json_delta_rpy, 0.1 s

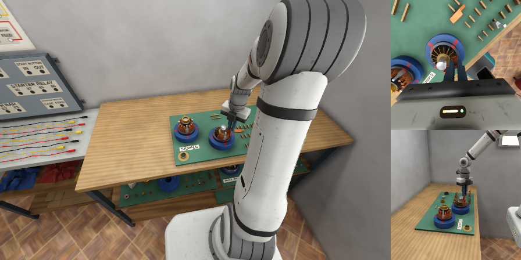R 472 -114 134, -1 0 -100, -69 -72 1, 6. Base. Camera 1 137 680, 66 -11 -74, -17 -99 0

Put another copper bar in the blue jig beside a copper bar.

{"arm": {"position": {"x": 0.2, "y": 0.0, "z": -5.6}, "grip": 0.00}}
